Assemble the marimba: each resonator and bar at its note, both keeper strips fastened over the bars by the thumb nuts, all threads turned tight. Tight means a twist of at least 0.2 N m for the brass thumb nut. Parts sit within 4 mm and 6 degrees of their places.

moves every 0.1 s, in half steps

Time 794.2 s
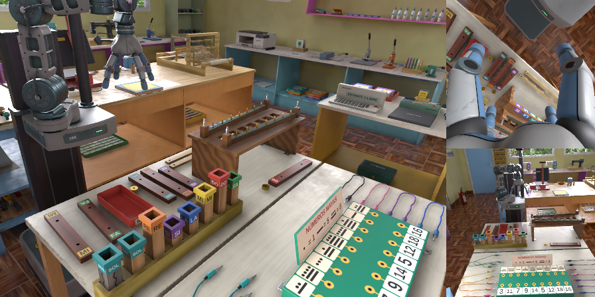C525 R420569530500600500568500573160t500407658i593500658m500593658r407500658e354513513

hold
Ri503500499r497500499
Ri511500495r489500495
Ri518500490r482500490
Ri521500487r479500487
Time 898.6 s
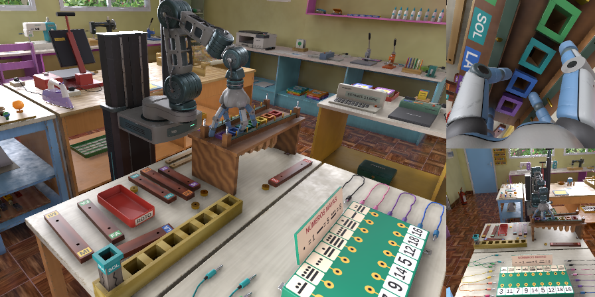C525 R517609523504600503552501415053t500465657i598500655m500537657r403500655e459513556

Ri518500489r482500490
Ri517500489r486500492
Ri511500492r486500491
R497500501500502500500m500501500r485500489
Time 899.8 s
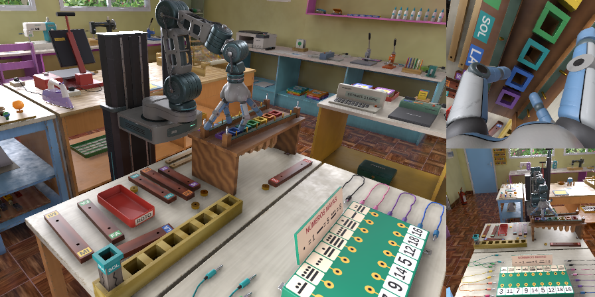C525 R518602523505600503554500416057t500462657i619500642m500539658r376500638e456514557

R497430501i500500499m500499500r498500498
R500446500i502500498r504500504
R500468500i504500497
Ri504500497
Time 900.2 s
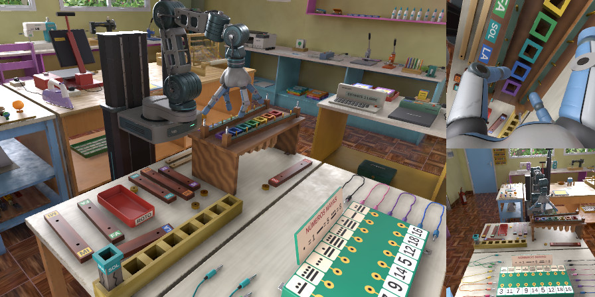C525 R517590523505600503552500415057t500462657i621500641m500538658r375500637e454515559

Rr501500501
Ri501500499
hold
Rt500497501i499500501m500503501r501500501
Rt500484505i492500507m500516504r508500507
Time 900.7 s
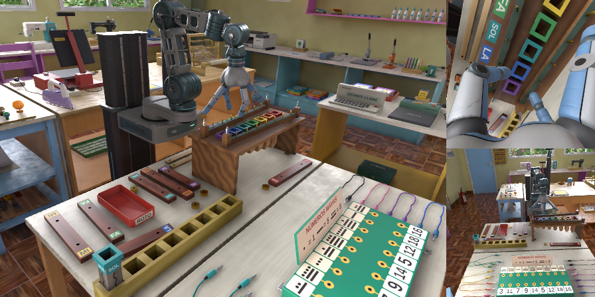C525 R517590523504600503552500415057t500462657i624500639m500538658r376500638e454515559

Rt500464505i481500514m500536504r519500514
Rt500454499i474500516m500543500r526500516
Rt500465496i477500513m500540496r523500513
Rt500479495
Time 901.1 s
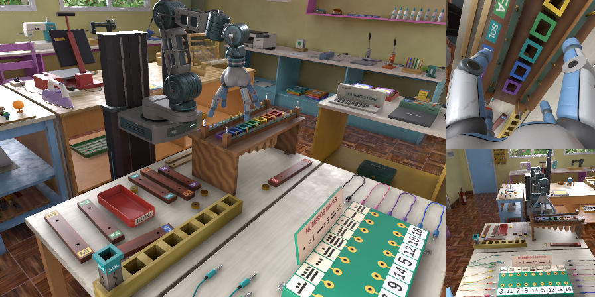C525 R517590523504600503552500415146t500415660i600500655m500581661r400500655e454515559

hold
Ri498500501
Rr501500500
R521500504500504500500t500512500i488500500m500489500r512500500
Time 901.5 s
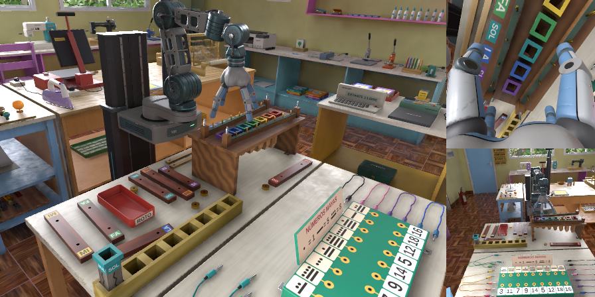C525 R517590523504600503552500415160t500407658i594500658m500593658r406500658e454515559

R558498513500512500500r512500500
R589498520499518502500t500511499i490500499m500490499r511500499
R604498522499520502500t500510499i490500499m500491499r510500499
R606498524499520502500t500512500i489500500m500490500r511500500
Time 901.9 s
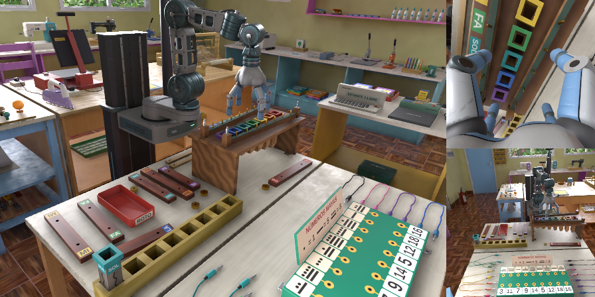C525 R533590527503600502542501409138t500422657i580500658m500580658r421500657e467513557

R607500522499522502500t500513500i489500500m500489500r512500500
R608500523499522502500t500513500i489500500m500489500r512500500
R608500523500522500500t500512500i489500500m500489500r512500500
R608500523498522499500t500512500i489500500m500489500r512500500
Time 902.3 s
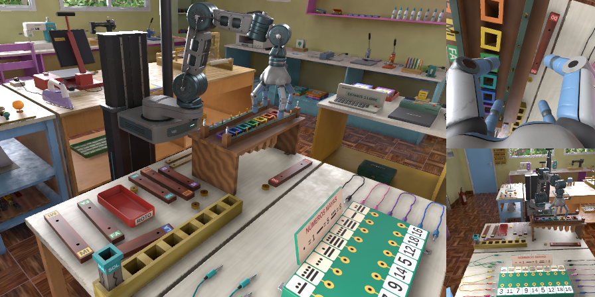C525 R556589532501600502527502404109t500439657i567500658m500567658r435500657e487515555

R608500523498522499500t500512500i489500500m500489500r512500500
R606508524498522499500t500512500i489500500m500489500r512500500
R602520521497520501500t500510500i488500500m500488500r512500500
R592540520497518501500t500505500i488500500m500488500r511500500
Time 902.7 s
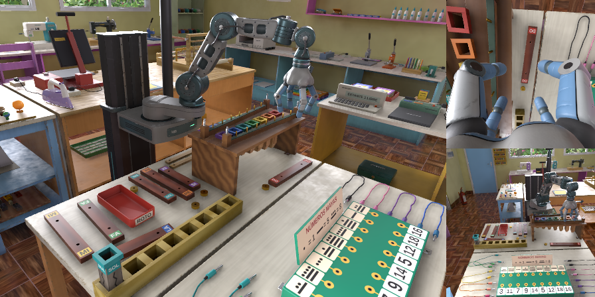C525 R577591537500600501512501401081t500453657i553500658m500554658r449500658e508523555

R579564517498516499500t500503500i495500500m500495500r505500500
R557586510501512498500i494500500m500494500r504500500
R535600505501506498500t500503499i496500499m500496499r504500499
R516606501499504497500t500506499i490500498m500490498r510500498
